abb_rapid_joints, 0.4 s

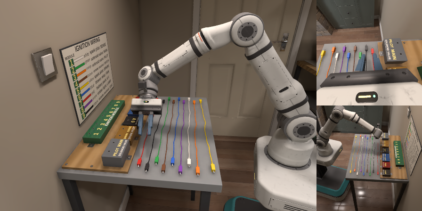R joints -10 30 93 51 73 59, 566 261 941, -22 72 -66, 96 29 1, 22. Torso joints 364. Base. Camera 279 785 1350, 36 -81 -46, -92 -39 -4
MoveAbsJ [-10.2,30.0,93.5,51.5,72.9,59.3], vmax, fine, tool0;
g_MoveTo 21.5;
Set_torso [363.7];
Set_base [0.0,0.0,0.0];

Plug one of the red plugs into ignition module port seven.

MoveAbsJ [-11.1,31.9,95.1,53.6,70.0,57.1], vmax, fine, tool0;
Set_base [0.1,0.0,0.0];
